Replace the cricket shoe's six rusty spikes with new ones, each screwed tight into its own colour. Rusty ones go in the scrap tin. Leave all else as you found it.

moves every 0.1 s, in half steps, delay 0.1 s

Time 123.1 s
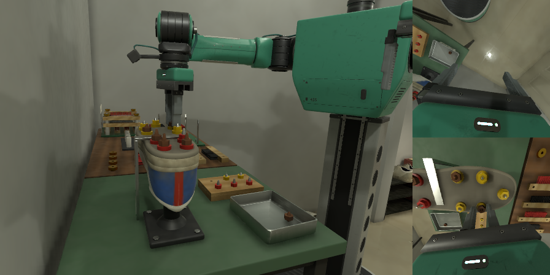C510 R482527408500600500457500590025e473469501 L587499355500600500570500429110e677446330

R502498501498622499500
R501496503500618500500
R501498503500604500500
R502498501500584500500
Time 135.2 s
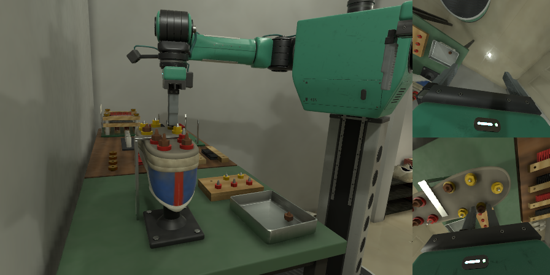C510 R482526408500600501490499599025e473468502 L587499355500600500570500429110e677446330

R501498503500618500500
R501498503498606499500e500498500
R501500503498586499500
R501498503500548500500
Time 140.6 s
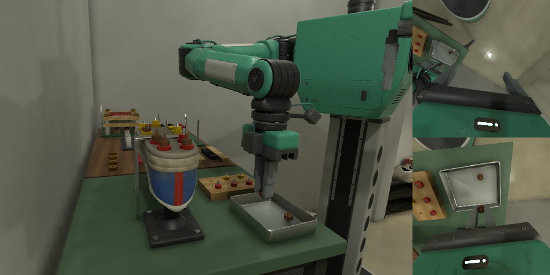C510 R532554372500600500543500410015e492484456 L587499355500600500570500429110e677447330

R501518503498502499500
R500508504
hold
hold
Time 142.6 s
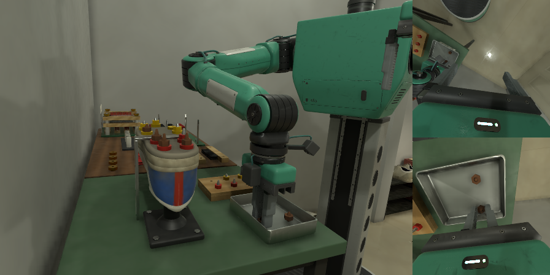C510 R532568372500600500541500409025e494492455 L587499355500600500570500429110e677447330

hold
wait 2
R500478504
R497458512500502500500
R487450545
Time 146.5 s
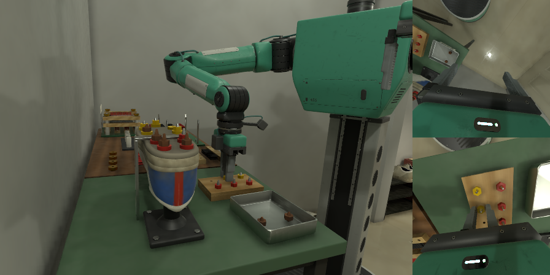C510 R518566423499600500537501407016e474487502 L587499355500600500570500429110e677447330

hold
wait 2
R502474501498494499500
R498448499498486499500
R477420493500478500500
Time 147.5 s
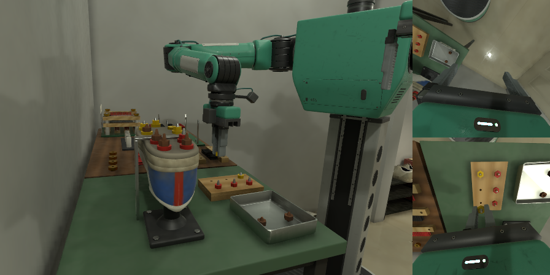C510 R509545419501600500554500416015e472476505 L587499355500600500570500429110e677447330

R419408470499470502500
R422414469500470500500
R423424470500472500500
R436448476499476502500
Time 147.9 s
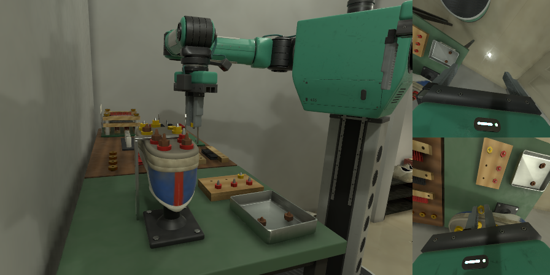C510 R492526412501600500572499430015e472467504 L587499355500600500570500429110e677447330

R455474483499482502500
R477498493
R494510499500498500500
R501510503
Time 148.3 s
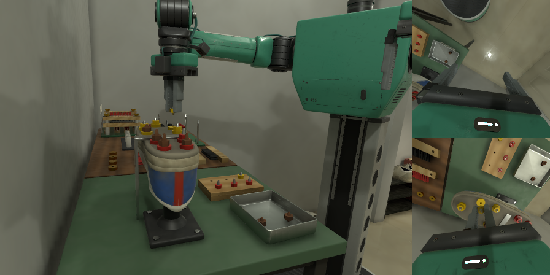C510 R482519408500600500580499440015e473464502 L587499355500600500570500429110e677447330

hold
hold
R502498501
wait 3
R501508503
R501518503501500503500
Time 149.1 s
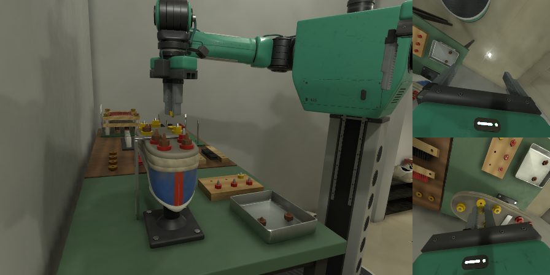C510 R482520408501600500580499440015e473465502 L587499355500600500570500429110e677447330

R501520503
R502518501
R502514501
R501510503
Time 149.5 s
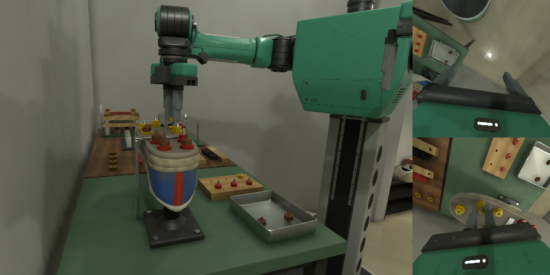C510 R482525408500600500580501440015e473467501 L587499355500600500570500429110e677447330

R501504503
R502502501498508499500
R501500503498548499500
R501500503498592499500e501496494
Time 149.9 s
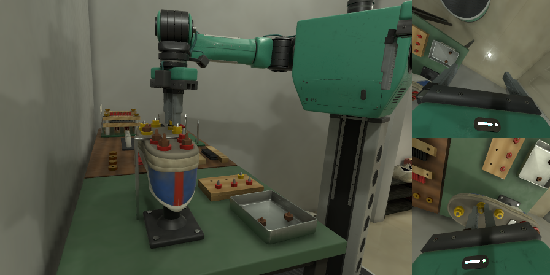C510 R482526408500600500579500439015e473467502 L587499355500600500570500429110e677447330

R501500503498612499500
R502500501498616499500
R502500501498616499500
R502500501498618499500e501496498
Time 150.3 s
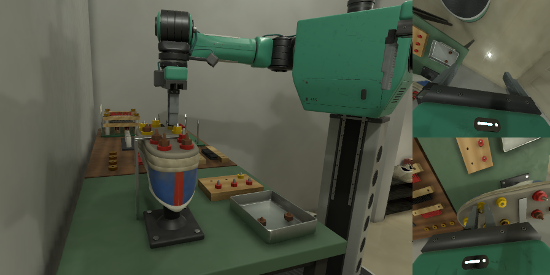C510 R482526408499600500515500401015e473467502 L587499355500600500570500429110e677447330

R502500501498618499500
R501500503498618499500
R501500503498618499500
R501500503498618499500
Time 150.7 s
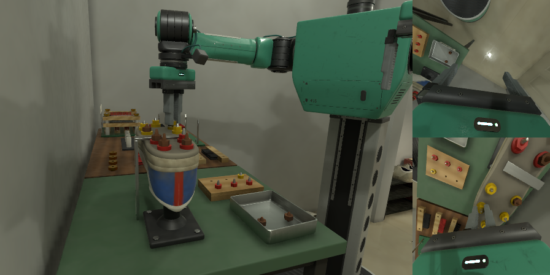C510 R482526408500600501435500424015e473466501 L587499355500600500570500429110e677447330

R502500501498616499500
R502500501498618499500e500498500
R502502501497618501500
R502502501498618499500
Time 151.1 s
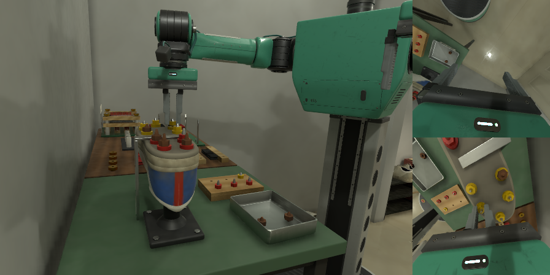C510 R482526408500600501400500502015e473466501 L587499355500600500570500429110e677447330

R502500501498618499500e501496498
R502500501498618499500
R502500501498618499500
R502500501498616499500
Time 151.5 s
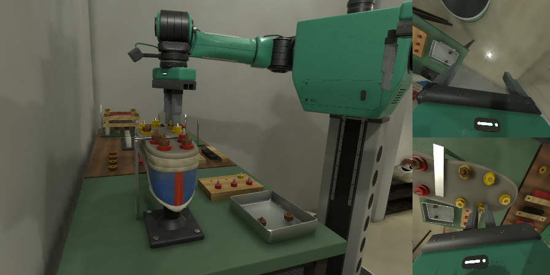C510 R482526408500600500437500578015e473465501 L587499355500600500570500429110e677447330

R502500501498616499500
R502500501498618499500
R502500501498618499500e500496500
R502498501498614499500
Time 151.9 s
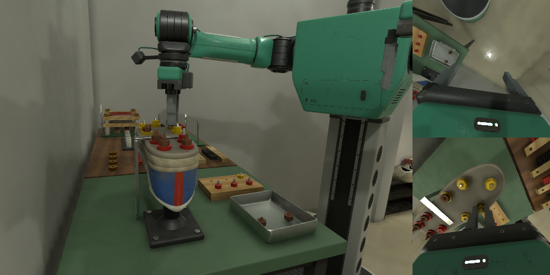C510 R482526408500600500518500598015e473465501 L587499355500600500570500429110e677447330

R502496501498588499500
R502494501498558499500
R502492501498530499500
hold
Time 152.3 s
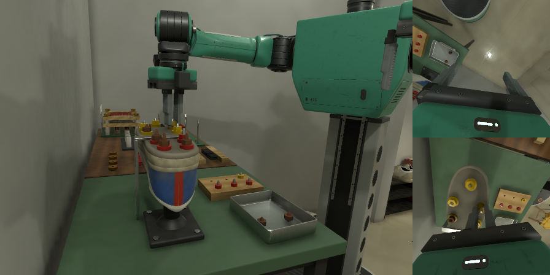C510 R482526408500600501575500567015e473464501 L587499355500600500570500429110e677447330

hold
R502494501499500502510
R502496501
hold
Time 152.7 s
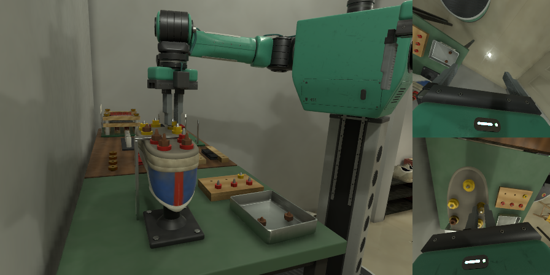C510 R482526408500600500578500563021e473464501 L587499355500600500570500429110e677447330

hold
hold
hold
hold
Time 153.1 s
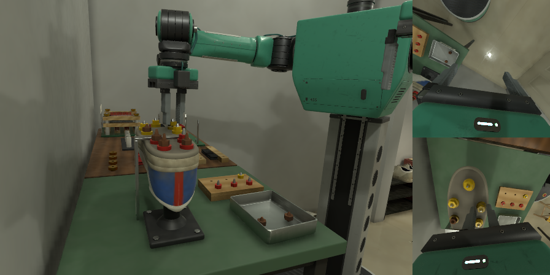C510 R482526408499600500578500563025e473464501 L587499355500600500570500429110e677447330

R503498504500450500500
R501500503500400500500e500504500
R501500503500382500500
R501498503502380501500
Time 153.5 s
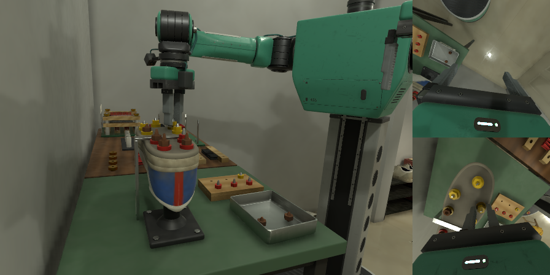C510 R482526408500600500541500591025e473464502 L587499355500600500570500429110e677447330

R502498501502378501500
R502498501500378500500e501500494
R501498503500380500500
R501496503499380502500
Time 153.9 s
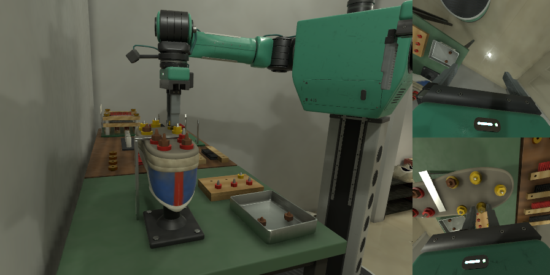C510 R482526408500600500454500589025e473465501 L587499355500600500570500429110e677447330

R501498503499380502500
R501498503500378500500
R502500501500378500500e501500494
R502498501500378500500
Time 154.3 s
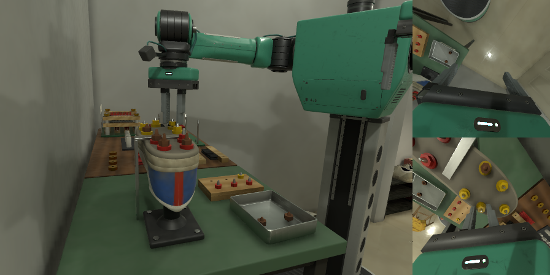C510 R482526408500600500402500520025e473466502 L587499355500600500570500429110e677447330

R501498503499380502500
R501498503499380502500
R501498503502380501500
R502498501502378501500
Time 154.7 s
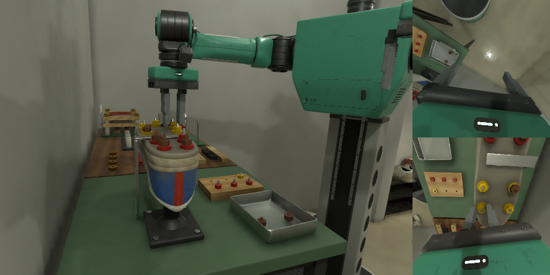C510 R482526408500600500423500436025e473466502 L587499355500600500570500429110e677447330

R502500501500380500500e501500494
R501498503500380500500
R501498503499380502500
R501500503499378502500
